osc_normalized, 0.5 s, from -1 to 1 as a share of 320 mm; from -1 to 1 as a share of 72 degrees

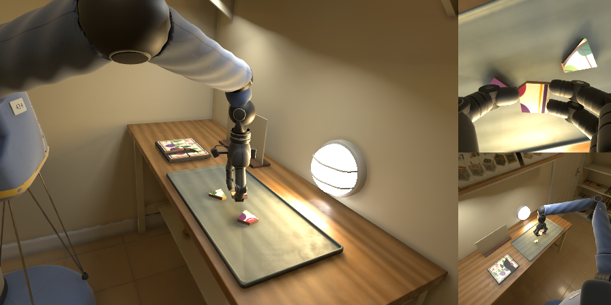R 776 -312 60, 1 -1 -100, 19 98 -1, 38, tips 0 -32 159, 15 28 160, -15 28 160. Base. Camera 472 -1061 519, 32 87 -37, 95 -31 7

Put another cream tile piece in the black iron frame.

[-0.130, 0.411, 0.002, -0.005, 0.002, 0.497, 0.70, 0.000, 0.000, 0.000, 0.000, 0.000, 0.000, 0.000, 0.000, 0.000, 0.000, 0.000, 0.000]
